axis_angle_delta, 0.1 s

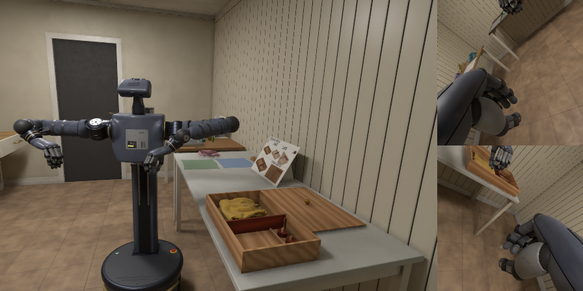R 420 -301 252, 17 21 -96, 33 91 26, 14, tips 15 32 125, 21 61 125, 4 61 125, -13 62 122, -27 64 109. L 420 120 223, 17 -21 -96, -33 91 -26, 15, tips 15 -32 124, 21 -62 125, 4 -62 125, -12 -62 122, -27 -64 109. Base. Camera 1605 279 605, -97 12 -21, 12 99 4

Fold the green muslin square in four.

right position: 0.0 0.0 0.0; gripper: 1.4; thumb: 0.0 0.0 0.0; index: 0.0 0.0 0.0; middle: 0.0 0.0 0.0; ring: 0.0 0.0 0.0; little: 0.0 0.0 0.0
left position: 0.0 0.0 0.0; thumb: 0.0 0.0 0.0; index: 0.0 0.0 -0.1; middle: 0.0 0.0 0.0; little: 0.0 0.0 0.0
base: -5.3 0.0 0.2
